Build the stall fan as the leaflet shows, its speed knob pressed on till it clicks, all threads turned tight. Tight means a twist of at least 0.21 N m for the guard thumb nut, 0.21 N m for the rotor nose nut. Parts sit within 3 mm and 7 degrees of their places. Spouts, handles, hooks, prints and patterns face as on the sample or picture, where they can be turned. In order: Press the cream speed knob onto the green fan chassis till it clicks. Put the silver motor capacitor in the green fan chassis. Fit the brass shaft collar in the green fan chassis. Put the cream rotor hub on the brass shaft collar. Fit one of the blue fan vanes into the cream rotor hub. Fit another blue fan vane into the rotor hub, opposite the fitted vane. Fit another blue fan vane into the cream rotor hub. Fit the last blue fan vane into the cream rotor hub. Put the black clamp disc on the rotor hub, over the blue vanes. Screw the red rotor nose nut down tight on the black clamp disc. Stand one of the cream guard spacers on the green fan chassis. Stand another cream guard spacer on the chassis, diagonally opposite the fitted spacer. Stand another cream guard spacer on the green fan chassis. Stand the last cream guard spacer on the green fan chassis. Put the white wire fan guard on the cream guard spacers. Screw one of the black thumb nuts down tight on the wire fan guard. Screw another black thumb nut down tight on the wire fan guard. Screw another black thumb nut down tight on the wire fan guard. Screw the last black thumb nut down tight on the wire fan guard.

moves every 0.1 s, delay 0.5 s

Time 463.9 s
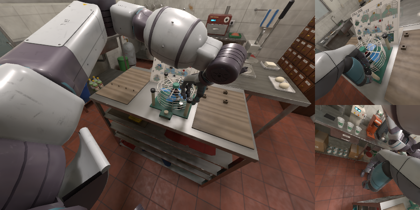C545 R658554234501600500423500436035t521530653i530586655m506586655e630488157 L542587351502600501547500412034t521469653i530415655m506415655e452505370 E545545

Lt501494498i500502499m500501499
L500500500500506500500t502486497i500506498m500502498
L501500500500516500500t502484496i500508498m500502498e493496499
L500500500500528500500
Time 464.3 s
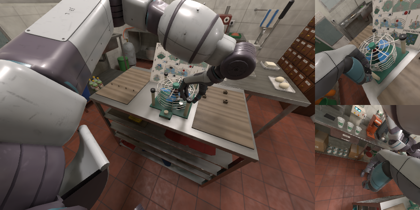C545 R658554234501600500423500436035t521530653i530586655m506586655e630488157 L542587351501600501574500433024t521464654i530420655m506421655e460499368 E545545

L500500500500538500500i499509498m500504499e473498501
L499500500500543500500t501485496i499510497m500505498
L499500500500545499500t501483496i500511497
L499500500500545499500t501482495i500512496e445522505
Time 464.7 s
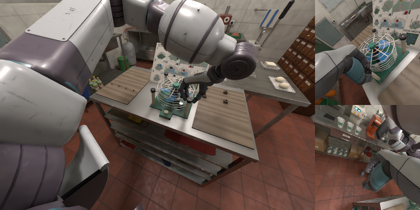C545 R658554234501600500423500436035t521530653i530586655m506586655e630488157 L542587351500600501572500431022t521464653i530421655m506423655e460499368 E545545

L499500499500545499500e441531504
L499500500499545499500e438537501
L499500500499545499500
L499500501499544499500
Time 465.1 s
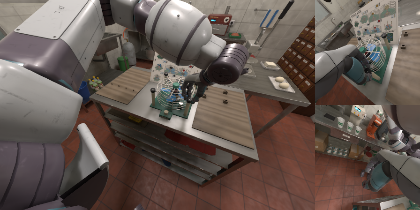C545 R658554234501600500423500436035t521530653i530586655m506586655e630488157 L542587350499600501530501404021t521463653i529421655m506423654e450498368 E545545

L499500501499544498500e448519488
L499500501499542498500
L499500501499539498500
L499500501499536499500
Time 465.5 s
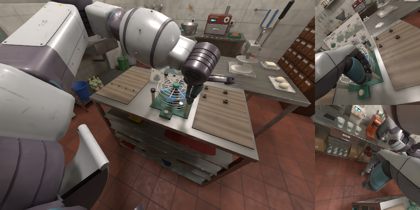C545 R658554234501600500423500436035t521530653i530586655m506586655e630488157 L542587350499600501465501406020t521463653i530421654m506423654e428509369 E545545

L500500501499535499500e486505495
L500500501499534499500
L500500501499533499500
L500500501498533500500e506512504
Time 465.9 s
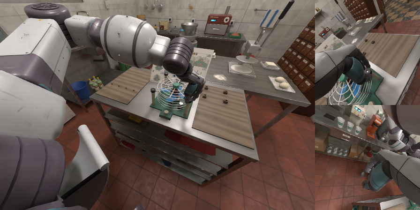C545 R658554234501600500423500436035t521530653i530586655m506586655e630488157 L541587350499600502416500445020t521463653i530421654m506423654e408517366 E545545

L500500501499533500500e512519507
Re501502500 L500500501499535500500
L500500501499538500500
L501500501499541501500e531501511
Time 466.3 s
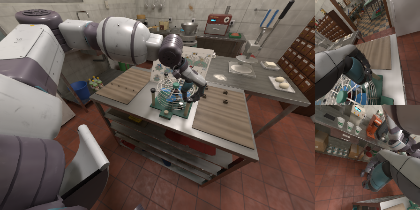C545 R658554234501600500423500436035t521530653i530586655m506586655e630488157 L541587350499600503400499494020t521463653i530421654m506423654e401520364 E545545

L501500501499543501500
L501500501499544501500
L501500501499545501500t500483495e547500512
L501500501500545502500
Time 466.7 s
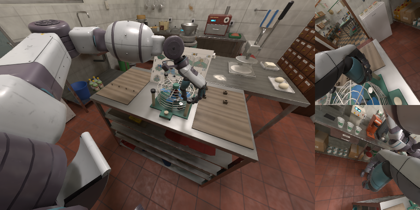C545 R658554234501600500423500436035t521530653i530586655m506586655e630488157 L540588350500600502410499543020t521462653i530421654m506423654e405527366 E545545

L501500501500545502500e549496508
L501500501500545501500t500490497i500507498m500503499
L501500500500545501500t500498500i500501500m500501500e546495504
L501500500500542502500t501500500i500499500m500499500
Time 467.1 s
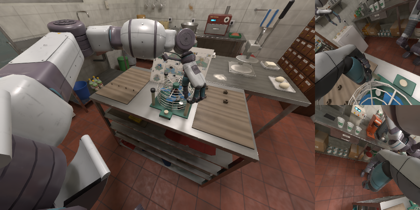C545 R658554234501600500423500436035t521530653i530586655m506586655e630488156 L540587351501600501451499587020t521462653i530421654m506423654e419527370 E545545

L501500500501536502500t501500500
L501500500501526501500t500500499i500499500m500499500e524496500
L500500500501513501500t500501500i500499500m500499500
L500500500500500501500t499505500i500496500m500495500
